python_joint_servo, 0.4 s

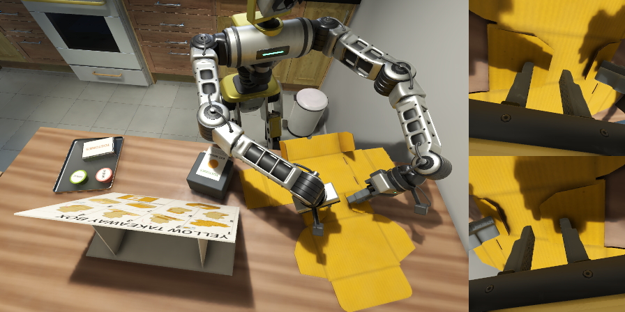R joints 86 11 -91 49 -69 67 38, 592 10 33, 4 50 -87, -8 -86 -50, 34. L joints 91 20 -103 41 -50 76 9, 602 126 33, -5 -49 -87, -8 -86 50, 35. Torso joints 355. Base. Camera 725 -311 660, -51 15 -85, 27 96 1
right.servo_j([1.509, 0.187, -1.580, 0.861, -1.198, 1.168, 0.669])
right.gripper.move(0.034)
left.servo_j([1.587, 0.357, -1.798, 0.719, -0.876, 1.327, 0.157])
left.gripper.move(0.035)
torso.move(0.355)
base.move(0.000, 0.000, 0.000)

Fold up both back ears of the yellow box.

right.servo_j([1.607, 0.168, -1.666, 0.888, -1.277, 1.254, 0.768])
left.servo_j([1.697, 0.381, -1.886, 0.833, -0.991, 1.311, 0.278])
left.gripper.move(0.034)
